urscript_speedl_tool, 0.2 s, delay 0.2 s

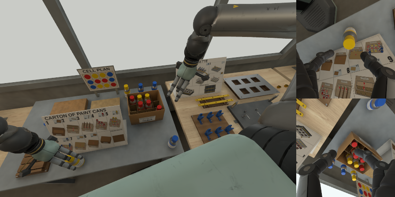R 179 433 411, -1 100 0, -62 0 -79, 37, tips 0 -28 145, 23 102 129, 0 26 147, -23 100 132. L -419 604 110, 8 100 -3, -94 9 33, 55, tips 0 41 145, 23 -101 131, 0 -32 147, -23 -101 131. Base. Camera 803, 0 79 61, 100 0 0

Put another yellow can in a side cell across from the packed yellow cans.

speedl(in_tool([0.000, 0.000, 0.000, 0.01, -0.03, 0.01]), a=5) # right
rq_move(181) # right
set_thumb([0.000, 0.000, 0.000]) # right
set_index([0.000, 0.000, 0.000]) # right
set_middle([0.000, 0.000, 0.000]) # right
set_ring([0.000, 0.000, 0.000]) # right
speedl(in_tool([-0.001, 0.001, 0.001, 0.00, 0.00, 0.00]), a=5) # left
rq_move(177) # left
set_thumb([0.000, -0.022, 0.000]) # left
set_index([0.000, 0.003, -0.002]) # left
set_middle([0.000, -0.028, 0.004]) # left
set_ring([0.000, 0.003, -0.002]) # left
set_base([0.000, 0.000, 0.00])
